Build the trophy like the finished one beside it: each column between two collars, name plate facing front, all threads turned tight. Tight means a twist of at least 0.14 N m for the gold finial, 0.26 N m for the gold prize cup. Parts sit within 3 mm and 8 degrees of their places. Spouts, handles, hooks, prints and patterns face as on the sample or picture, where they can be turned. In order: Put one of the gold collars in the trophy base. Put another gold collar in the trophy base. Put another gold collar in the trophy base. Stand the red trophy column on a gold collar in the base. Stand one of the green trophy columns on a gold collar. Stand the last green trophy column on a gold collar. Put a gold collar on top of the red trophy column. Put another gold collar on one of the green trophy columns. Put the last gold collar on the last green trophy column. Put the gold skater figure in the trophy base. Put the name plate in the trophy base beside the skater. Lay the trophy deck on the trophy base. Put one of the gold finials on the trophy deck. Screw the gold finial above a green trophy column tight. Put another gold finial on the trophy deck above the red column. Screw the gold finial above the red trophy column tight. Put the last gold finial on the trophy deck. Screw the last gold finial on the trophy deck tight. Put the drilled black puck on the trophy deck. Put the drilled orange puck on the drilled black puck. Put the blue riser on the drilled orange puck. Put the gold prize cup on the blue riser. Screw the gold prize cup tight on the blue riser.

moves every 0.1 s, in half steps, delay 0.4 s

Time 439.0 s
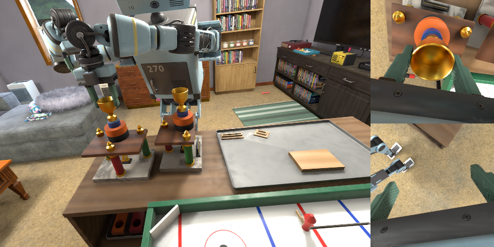C532 R386545449519596482435499424110e327539497 L427561384500600500599500487057e494519421

L498500500500608500500
L498500500500608500500
L498500500500608500500e500500500
L498500500500608500500
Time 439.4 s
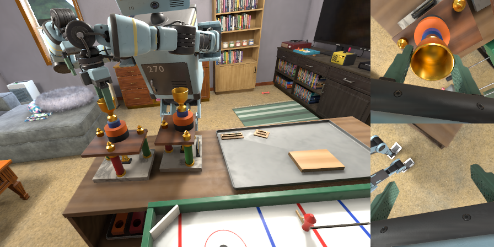C532 R386545449519596482435499424110e327539496 L427561384500600500560500420057e494520420

L498500500500608500500
L498500500500608500500e502498500
L500500500500608500500
L500500500500610500500
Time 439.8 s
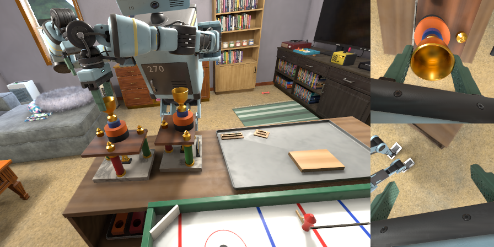C532 R386545449519596482435499424110e327539496 L427561384500600499484499401057e494520420

L500500500500610500500
L500500500500608500500e498498500
L500500500500608500500
L500500500500608500500
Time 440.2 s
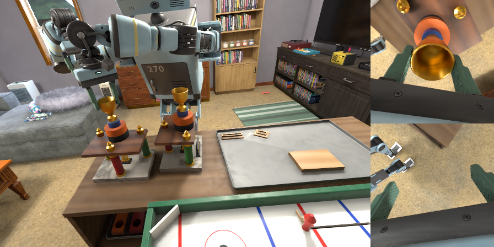C532 R386545449519596482435499424110e327539496 L427561385499600500418499443057e495520420

L500500500500608500500e496498500
L500500500500604500500
L500500500500586500500
L500500500500564500500
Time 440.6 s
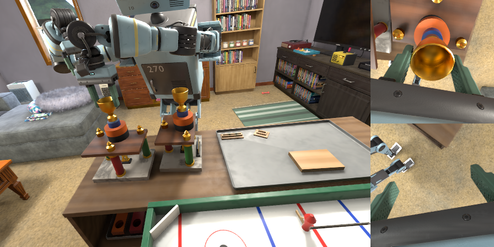C532 R386545449519596482435499424110e327539496 L427561385499600500402499519057e495520420

L500500500500534500500
L500500500500512500500
hold
hold
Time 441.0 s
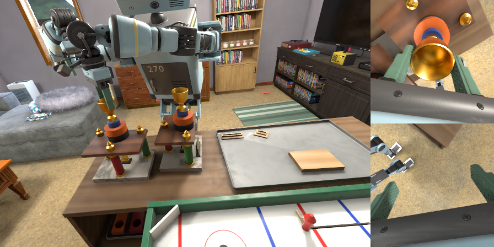C532 R386545449519596482435499424110e327539496 L427561385499600500437499577057e495521420

L500502500500500500511
hold
hold
hold
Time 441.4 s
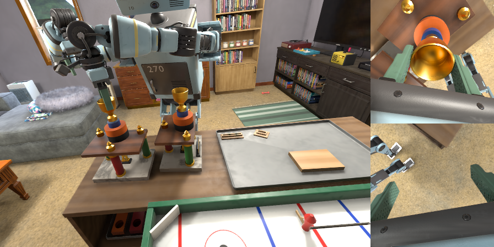C532 R386545449519596482435499424110e327539496 L427561385499600500445499583057e495521420

L500500500500496500500
L500498500500478500500
L498498498498454500500
L498500498498426498500e499492506
L500500500500404500500
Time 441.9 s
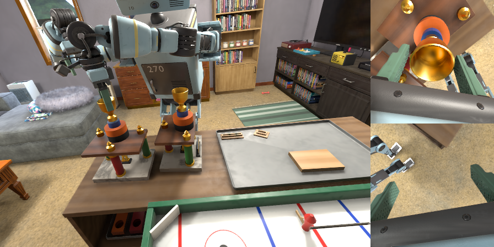C532 R386545449519596482435499424110e327539496 L427561385499600500445499583068e495521420

L500498500500396500500
L502504500502394500500
L500500500500394500500e500496500
L500500500500392500500
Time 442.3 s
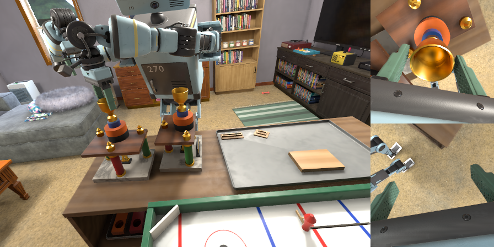C532 R386545449519596482435499424110e327539497 L427561384500600500421500561068e494520420

L500498500500392500500
L500500500500394500500
L500500500500394500500e500496500
L500500500500394500500
